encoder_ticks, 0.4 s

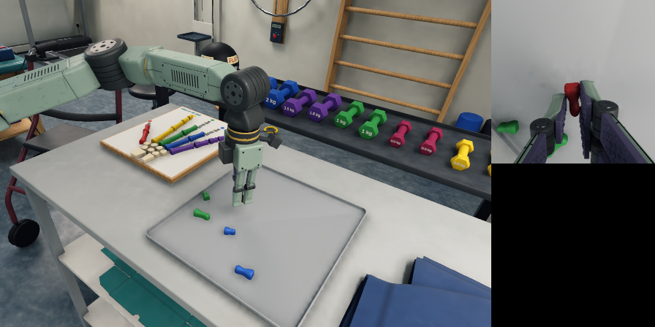R joints 22 107 94 69 73 93 -60, 568 -520 64, 0 0 -100, -50 -86 0, 12. Torso joints 563. Base. Camera 126 -839 511, 68 48 -55, 60 -80 5
2294,3261,3112,2828,2882,3103,1367,12,563,0,0,2048

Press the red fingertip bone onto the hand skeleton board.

2221,3272,3083,2901,2877,3112,1485,0,563,0,0,2048
